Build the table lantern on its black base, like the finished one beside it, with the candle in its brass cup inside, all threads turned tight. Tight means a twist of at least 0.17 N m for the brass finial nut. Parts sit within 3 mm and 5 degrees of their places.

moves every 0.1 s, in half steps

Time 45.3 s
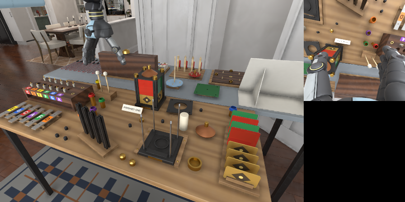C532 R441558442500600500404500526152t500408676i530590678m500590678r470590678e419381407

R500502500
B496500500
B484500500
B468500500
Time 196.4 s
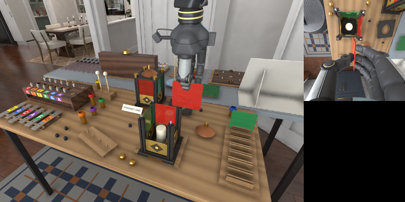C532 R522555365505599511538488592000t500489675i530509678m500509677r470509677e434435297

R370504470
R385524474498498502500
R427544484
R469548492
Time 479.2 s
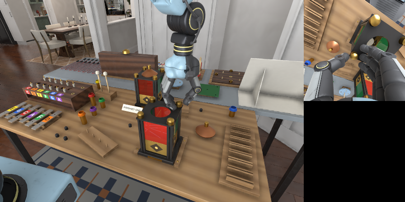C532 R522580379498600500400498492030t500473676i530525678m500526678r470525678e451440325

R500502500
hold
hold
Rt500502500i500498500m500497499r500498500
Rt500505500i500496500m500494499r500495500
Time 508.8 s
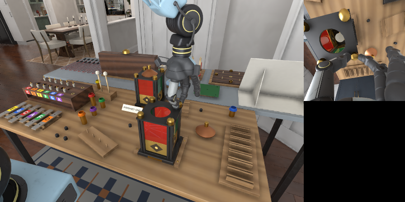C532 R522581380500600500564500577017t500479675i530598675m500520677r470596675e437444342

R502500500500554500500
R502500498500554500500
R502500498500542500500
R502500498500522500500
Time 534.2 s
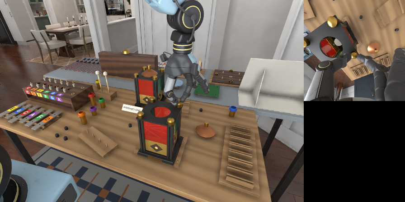C532 R523579380500600500582500558016t500479675i530617664m500518677r470617663e434445345

Rt500492501i500504496m500507501r500505497
Rt500495501i500505495m500506501r500506495
Rm500504501r500505496
Ri500503497r500502498
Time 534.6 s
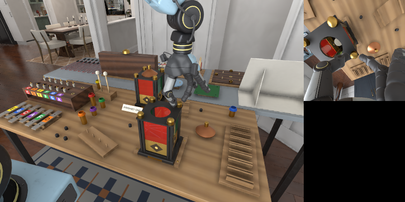C532 R523579380500600500582500558029t500472676i530617663m500525678r470620661e434445345

Rt500499500r500503497
R500506500r500505496
R500514500i500505496
Ri500506495
Ri500505496
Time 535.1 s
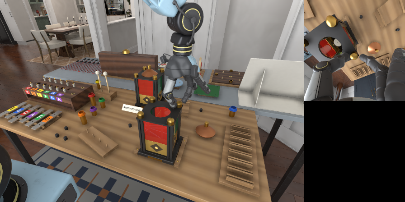C532 R523581380500600500582500558031t500471676i530617663m500526678r470623659e434446346

R498494498i500505496
R498486498i500505496
R500480500i500505496
R502478500500498500500
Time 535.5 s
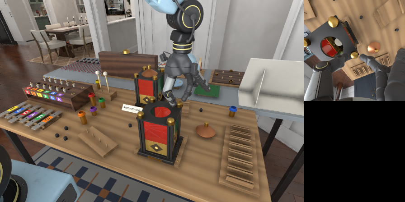C532 R522578380500600500582500558031t500471676i530623659m500526678r470623658e433445344

R502482500500474500500i500502498
R502488500500440500500i500502498
R504494497500416500500
R502498500500408500500i500503497
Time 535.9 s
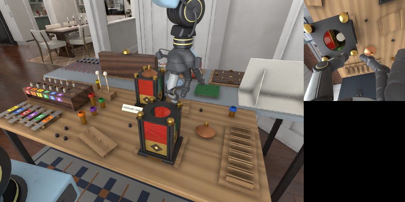C532 R523575380500600500558500582031t500471676i530622659m500526678r470623658e436442339

R500500500500432498500
R500500500500468498500
R500502500500494500500
R500502500
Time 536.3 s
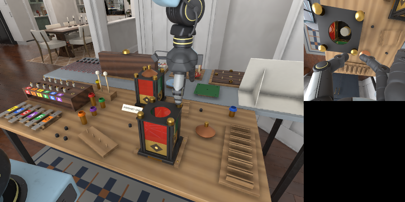C532 R523575380500600500530500595031t500471676i530622659m500526678r470623658e437441336

hold
R500506500
R498520500e497504510
R498532500
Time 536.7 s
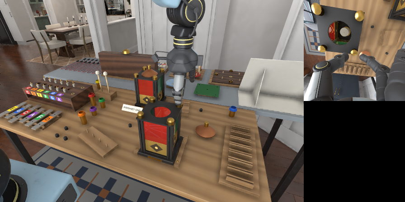C532 R523575380500600500531500595031t500471676i530622659m500526678r470623658e438442337

R498536500
R500530500
R500518498
hold
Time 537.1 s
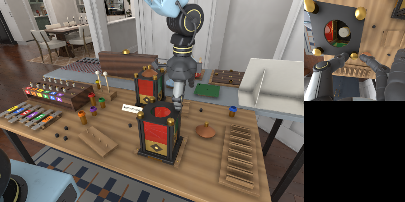C532 R523581380500600500531500595031t500471676i530622659m500526678r470623658e439443340

hold
hold
Ri500503497r500501499
Rt500504500m500496500
Rt500507500m500493500
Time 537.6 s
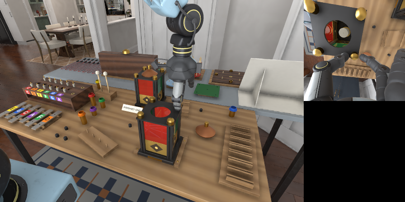C532 R523581380500600500531500595031t500472676i530622660m500526678r470623659e439443340

Rt500510500i500503497m500490500r500502498
Rt500503499m500495498r500502498
Rt500510496i500500499m500482492r500499501
Rt500520491i500497502m500468484r500496503
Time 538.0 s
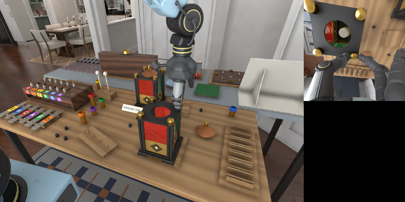C532 R523581380500600500531500595021t500477676i530621660m500521678r470622660e439443340

Rt500524489i500494505m500462480r500493506
Ri500495504r500492506
Rt500525489i500496503m500462480r500492506
Ri500496503r500492506
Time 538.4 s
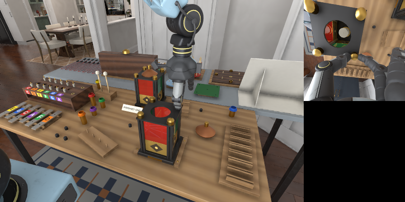C532 R523581380500600500530500595018t500478675i530612667m500519677r470613667e439443340

Rr500492505
Rr500496503
hold
R500502500500506500500i500499501r500498501
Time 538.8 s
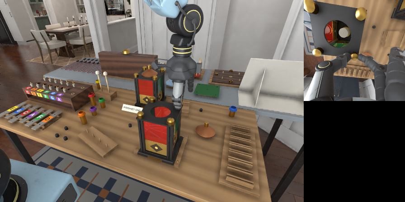C532 R522581380500600500530500595018t500478675i530609669m500519677r470607671e439443340

R500500500500526500500r500501500
R500500500500544500500
R500500500500554500500
R500500500500550500500
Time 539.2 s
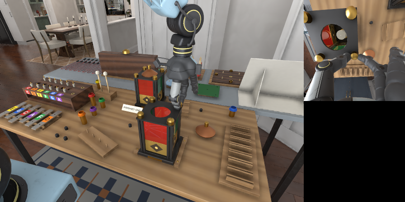C532 R523581379500600500553500585017t500478675i530608670m500519677r470606672e438444342

R498500502500530500500
R496500503500512500500
hold
hold
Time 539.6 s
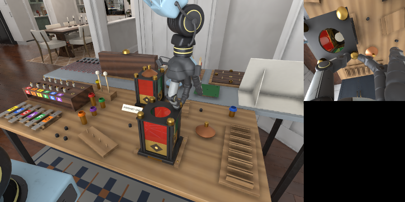C532 R523581379500600500564500577017t500479675i530608670m500519677r470607671e437445343

R498502500
hold
hold
hold
R500502500
hold
hold
hold
R500502500
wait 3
Rt500523490m500464482
Rt500511496m500482493r500501500
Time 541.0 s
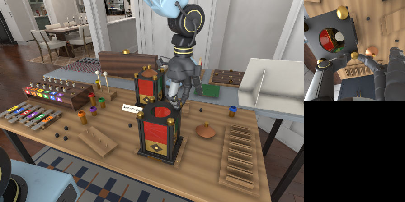C532 R523582379500600500563501577016t500479675i530608670m500519677r470607671e437445343

Rt500499500m500499500
Rm500501500
Rr500500501
Rt500499500r500498501
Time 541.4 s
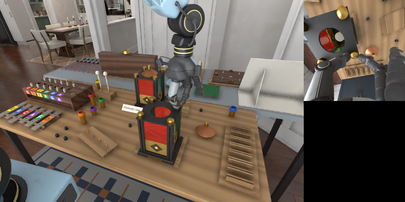C532 R523581379500600500564500577021t500477675i530608670m500521678r470608671e437445343

Rm500500499r500499501
Rt500496500m500503500
Rm500503500r500504498
Rt500496500
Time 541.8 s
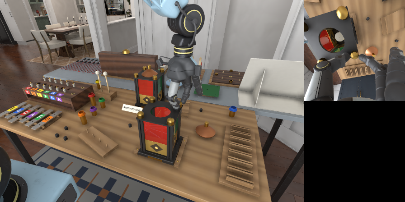C532 R523581379500600500564500577026t500474675i530608670m500524678r470605672e437445343

hold
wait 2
R498502502m500499500
R495500505
R495498505
